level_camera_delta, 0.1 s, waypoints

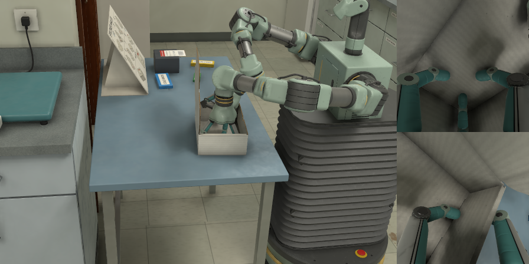R 65 851 1647, -62 79 5, -17 -19 97, 9, tips 0 -14 131, 5 11 133, -8 9 132. L 104 862 1482, -1 100 -1, 24 1 97, 52, tips 0 34 135, 30 -17 135, -29 -17 135. Base. Camera 867, 1 49 87, 100 -3 0

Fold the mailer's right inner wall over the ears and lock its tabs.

R497518500499497508499t500502502i506497499m498498501 L500512500501501499509t500502501i505501502m493496504 B500500500
